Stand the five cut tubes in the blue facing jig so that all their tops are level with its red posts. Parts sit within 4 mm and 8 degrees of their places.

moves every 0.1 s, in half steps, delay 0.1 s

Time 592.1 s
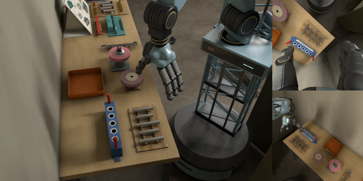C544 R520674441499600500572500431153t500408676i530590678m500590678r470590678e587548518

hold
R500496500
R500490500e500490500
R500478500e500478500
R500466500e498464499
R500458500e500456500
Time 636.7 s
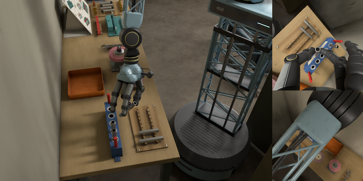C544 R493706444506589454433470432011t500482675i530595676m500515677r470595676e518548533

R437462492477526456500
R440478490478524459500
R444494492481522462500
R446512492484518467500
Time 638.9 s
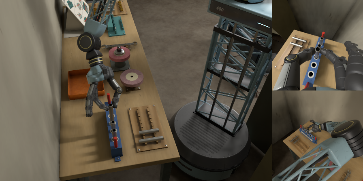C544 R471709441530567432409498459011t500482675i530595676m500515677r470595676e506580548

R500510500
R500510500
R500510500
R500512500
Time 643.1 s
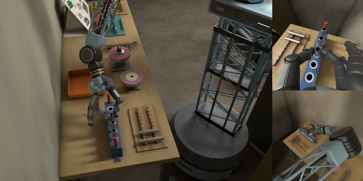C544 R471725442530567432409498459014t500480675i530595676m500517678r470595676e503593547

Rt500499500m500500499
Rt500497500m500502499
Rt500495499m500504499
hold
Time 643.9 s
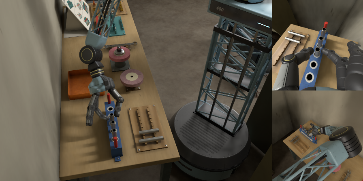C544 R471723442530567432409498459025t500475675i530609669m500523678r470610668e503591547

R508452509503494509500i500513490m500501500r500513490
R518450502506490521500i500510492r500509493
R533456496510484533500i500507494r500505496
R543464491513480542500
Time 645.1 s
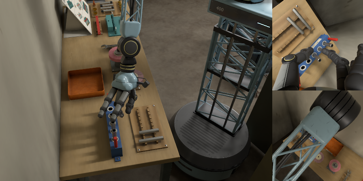C544 R488716436485588456453454424026t500474676i530624657m500524678r470625657e517553520

R529540482517478550500e531502375
R527542484517478550500e536512367
R529544482517478550500e541526360
R530542480517478550500e543536358
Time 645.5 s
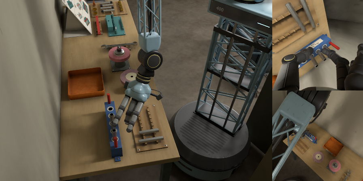C544 R493724433463584460483452414026t500474676i530624657m500524678r470625657e523556496

R527540482517478550500e546550362
R526544485515480549500e547562366
R522548486513484542500e548574377
R518552491511488531500e540574400
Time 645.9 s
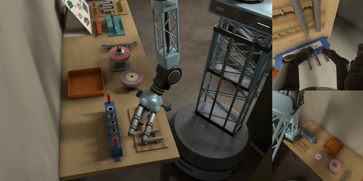C544 R498732429443573461510459409026t500474676i530624657m500524678r470625657e531567472

R508558494507494517500
R504556499502498507500
R509542503
R518526504
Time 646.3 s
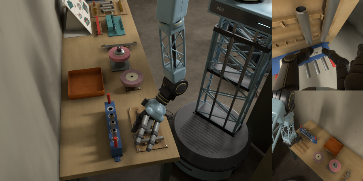C544 R500742429439569461516462409026t500474676i530624657m500524678r470625657e533579463

R522510503
R524502504
R518484504504500501500
R516472503506500502500
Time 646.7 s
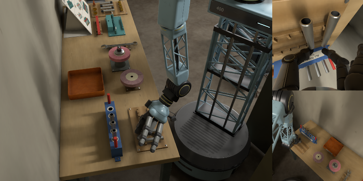C544 R504742429439569461516463409026t500474676i530624657m500524678r470625657e534579461

R527472509510500501500
R544484515514500503500e535476472
R568496525518500502500e546490458
R582504527520500504500e554500446
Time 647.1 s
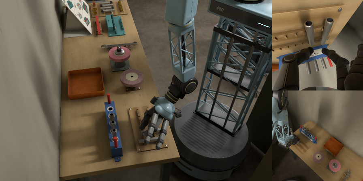C544 R512739432438571467517471406026t500474676i530624657m500524678r470625657e541574456

R578510526518502504500e551508448
R563514521516502503500
R539520515
R525520508
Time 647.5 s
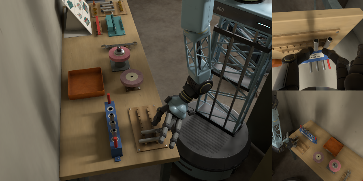C544 R525741437437573475517481403026t500474676i530624657m500524678r470625657e549576447

R511516504
hold
R500502500
hold
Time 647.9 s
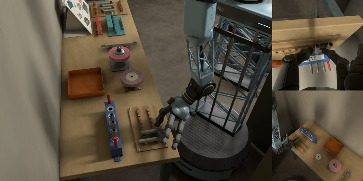C544 R526743437437573475516481403026t500474676i530624657m500524678r470625657e550579446

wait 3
R500500500502500501500
R500504500
R501508498
R500510500
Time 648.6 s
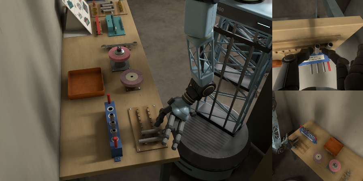C544 R527744437436573476517482403026t500474676i530624657m500524678r470625657e550580445

R500510500
R500510500
R501510498
R501510498
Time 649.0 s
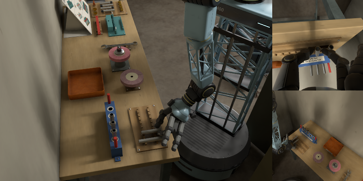C544 R527746437436573476517482403026t500474676i530624657m500524678r470625657e550582445

R500508500
R500500500
hold
hold
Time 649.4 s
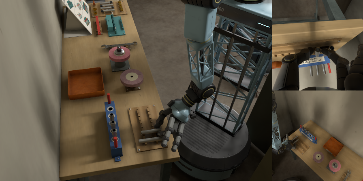C544 R527746437436573476517482403026t500475675i530624657m500524678r470625657e550582444

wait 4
Rt500503500m500496500
Rt500504500
Rm500496500
Rt500504500m500496500
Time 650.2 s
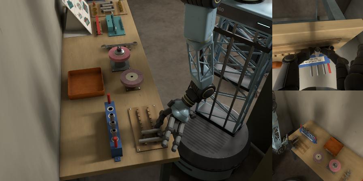C544 R527747437436573476517482403020t500477675i530624657m500521678r470625657e550582444

Rt500504500m500496500
Rt500504500m500496500
Rt500501500m500498499
Rt500509497i500496504m500485494r500496504
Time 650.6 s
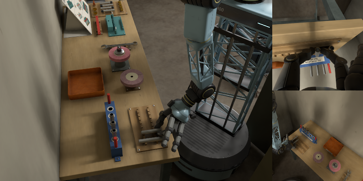C544 R527746437436573476517482403015t500480676i530624657m500518678r470625657e550582444

Rt500517492i500493506m500472486r500493506
R499498502t500522489i500493506m500466482r500493506
R499484502i500492506m500468483r500492506
R498466499501500498500t500522490i500492506m500467483r500492506
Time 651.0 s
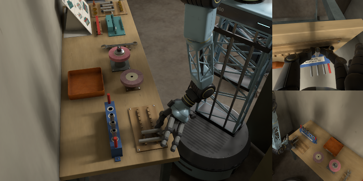C544 R527746437436573476517482403011t500482675i530618662m500516677r470618663e550581445

R492446497496506488500i500492506r500492506
R484436499488516473500i500492505r500492505
R471432499483522463500i500492505r500492505
R463434502481526456500i500492505r500493504e436392628
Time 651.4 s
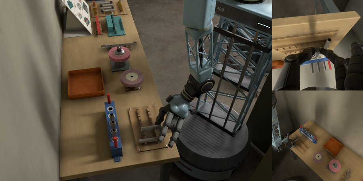C544 R525736436443579476508476403011t500482675i530608669m500516677r470608670e545564456

R460442506481524456500i500492505r500492504e442408628
R456452511482522458500
R453460516484522461500r500494503
R450466517486522461500r500494503
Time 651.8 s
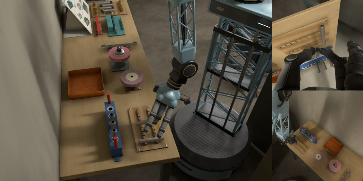C544 R517726438463589474484466407011t500482675i530600674m500516677r470600674e535549480

R447470520485520463500
R447472520485518463500
R446472522483520463500
R444470521483522463500
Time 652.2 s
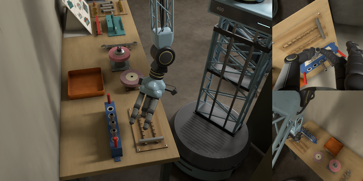C544 R507720442481593469463464415011t500482675i530599675m500516677r470595676e526546503

R442468523482524460500
R437466523480524458500
R434466526479524455500
R432466528479526455500
